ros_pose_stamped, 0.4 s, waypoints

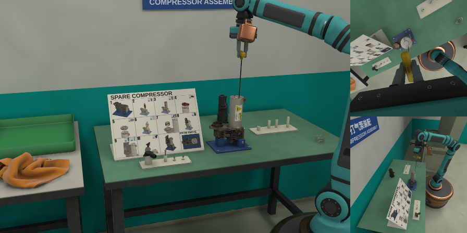R 501 192 1185, -1 1 -100, -41 -91 0, 17. Camera -814 1163 1444, 85 -42 -32, -44 -90 0
pose: {position: {x: 0.5006, y: 0.1924, z: 1.1845}, orientation: {x: -0.978, y: 0.208, z: 0.004, w: 0.003}}
gripper: {position: 0.0173}

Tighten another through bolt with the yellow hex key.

pose: {position: {x: 0.4994, y: 0.1926, z: 1.1833}, orientation: {x: -0.739, y: 0.673, z: 0.003, w: 0.003}}
gripper: {position: 0.0003}
